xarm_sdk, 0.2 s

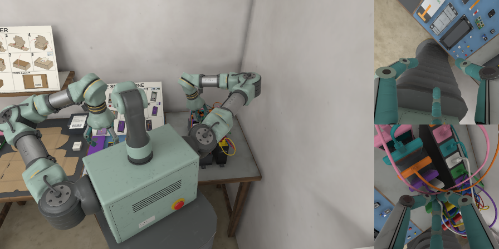R 360 -467 193, -14 -27 -95, -99 -5 16, 2, tips 0 -10 145, 9 5 145, -6 3 144. L 309 24 339, 0 0 -100, 74 -67 0, 81, tips 0 48 146, 42 -24 146, -42 -25 147. Base. Camera -411 144 1002, 62 -43 -66, -55 -83 2
right.set_servo_cartesian([359.8, -467.3, 192.6, 170.5, -15.2, -84.8])
right.set_gripper_position(13)
right.move_thumb(0.0, -10.3, 145.3)
right.move_index(8.5, 5.4, 144.7)
right.move_middle(-6.1, 3.3, 144.1)
left.set_servo_cartesian([309.3, 23.9, 338.6, 179.8, 0.1, 47.9])
left.set_gripper_position(485)
left.move_thumb(0.0, 48.5, 146.3)
left.move_index(41.8, -24.2, 146.3)
left.move_middle(-42.2, -24.6, 146.5)
base.move(0.0, 0.0, 0.0)

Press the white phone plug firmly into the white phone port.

right.set_servo_cartesian([360.8, -466.9, 191.9, 170.5, -15.2, -84.7])
right.set_gripper_position(0)
right.move_thumb(0.0, -7.2, 144.2)
right.move_index(4.4, 2.3, 142.8)
right.move_middle(-3.0, 2.3, 143.1)
left.set_servo_cartesian([309.3, 23.6, 338.6, 179.8, 0.1, 47.9])
left.set_gripper_position(487)
left.move_thumb(0.0, 48.8, 146.3)
left.move_index(42.0, -24.3, 146.7)
left.move_middle(-42.0, -24.5, 146.9)
base.move(0.0, -0.2, 0.0)
